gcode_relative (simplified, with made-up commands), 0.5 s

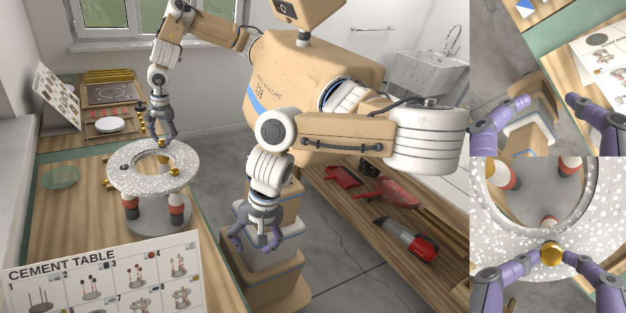R 414 -153 1073, 0 1 -100, 71 -70 0, 23, tips 0 -16 145, 0 24 146. L 332 380 1102, 0 -1 -100, 90 -43 1, 42, tips 0 29 146, 0 -29 146. Base. Camera 572 700 1634, -38 -72 -59, -91 41 8

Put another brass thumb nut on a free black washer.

T1 G91 G1 X0.0 Y0.1 Z-3.6 A0.0 B0.0 C0.0 S8.1
T2 G91 G1 X0.0 Y0.0 Z0.0 A0.0 B0.0 C0.0 S42.3
